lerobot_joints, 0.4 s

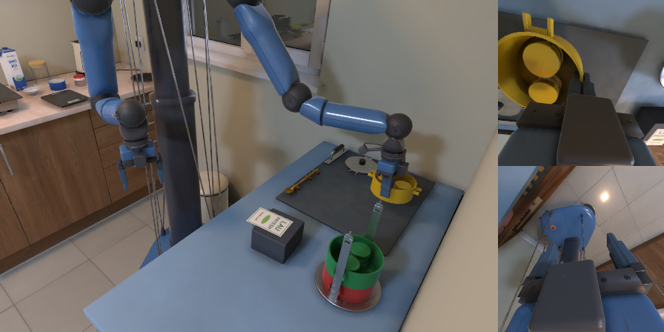R joints -14 -25 134 0 -109 14, 270 -170 139, 0 0 -100, 0 -100 0, 94. L joints 36 30 63 1 -88 -10, 533 541 106, 9 5 -99, 44 -90 0, 7. Torso joints 793. Base. Camera 1140 -186 716, -78 32 -53, 37 93 3
{"right_j1.pos": -13.6, "right_j2.pos": -24.5, "right_j3.pos": 133.9, "right_j4.pos": 0.0, "right_j5.pos": -109.4, "right_j6.pos": 13.6, "right_grip.pos": 100, "left_j1.pos": 36.2, "left_j2.pos": 30.5, "left_j3.pos": 63.3, "left_j4.pos": 1.1, "left_j5.pos": -87.8, "left_j6.pos": -10.1, "left_grip.pos": 7, "t1.pos": 793.5, "forward.pos": 0.0, "left.pos": 0.0, "turn_left.pos": 0.0}

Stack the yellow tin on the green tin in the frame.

{"right_j1.pos": -13.3, "right_j2.pos": -24.6, "right_j3.pos": 134.0, "right_j4.pos": 0.1, "right_j5.pos": -109.3, "right_j6.pos": 13.3, "right_grip.pos": 100, "left_j1.pos": 33.6, "left_j2.pos": 28.8, "left_j3.pos": 72.7, "left_j4.pos": 1.3, "left_j5.pos": -94.3, "left_j6.pos": -22.4, "left_grip.pos": 0, "t1.pos": 793.6, "forward.pos": 0.0, "left.pos": -0.1, "turn_left.pos": 0.0}
